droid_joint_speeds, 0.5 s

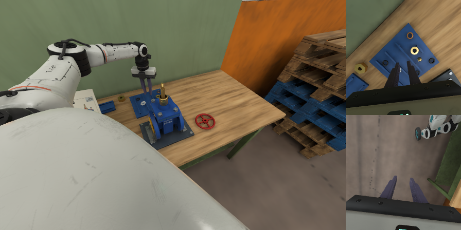R joints -8 125 0 72 126 -92 9, 382 -588 1128, 0 0 -100, 40 92 0, 45. L joints 87 64 -100 57 96 -78 -155, 492 568 860, 0 0 -100, 54 -84 0, 26. Torso joints 363. Base. Head 40 49. Camera 130 50 1329, 50 43 -75, 64 -76 0

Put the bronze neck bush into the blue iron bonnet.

[0.00, 0.00, 0.00, 0.00, 0.00, 0.00, 0.00, 0.65, 0.00, 0.00, 0.00, 0.01, -0.02, 0.00, 0.02, 0.80, 0.000, 0.069, -0.001, -0.076, 0.00, 0.00]
